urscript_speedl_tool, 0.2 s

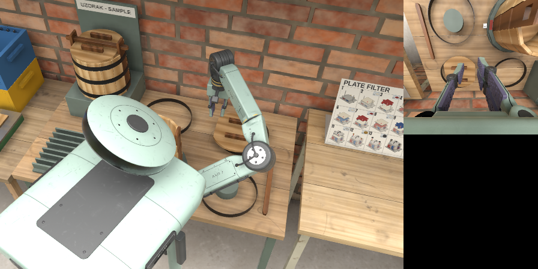R 95 1097 1089, 0 100 0, -97 0 26, 28. Base. Camera 1423, 2 75 66, 100 -3 0

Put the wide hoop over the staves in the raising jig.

speedl(in_tool([-0.099, -0.093, 0.115, 0.00, 0.00, 1.32]), a=5)
rq_move(228)
set_base([0.002, -0.001, 0.00])
